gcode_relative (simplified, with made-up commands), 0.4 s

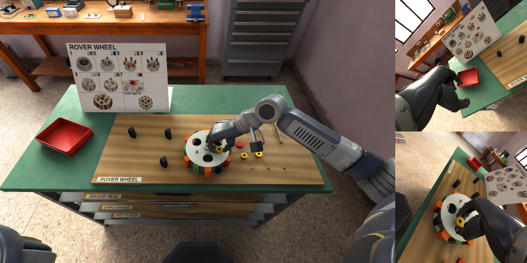R 450 -76 98, 0 -1 -100, 20 98 -1, 18, tips 14 31 124, 24 64 125, 6 64 125, -10 42 56, -22 41 52. L 358 500 302, 0 0 -100, -100 0 0, 25, tips 15 -19 125, 15 -75 126, 6 -44 75, -10 -40 66, -21 -39 59. Base. Head 0 52. Camera 108 1 638, 61 0 -79, 0 -100 0

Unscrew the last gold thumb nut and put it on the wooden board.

T1 G91 G1 X0.0 Y0.2 Z0.4 A0.0 B-0.3 C48.5 S3.1
T1 M100 (ring) -0.1 1.1 -1.0
T1 M100 (little) -0.5 1.2 -1.3
T2 G91 G1 X0.0 Y0.0 Z0.0 A0.0 B0.0 C0.0 S25.3
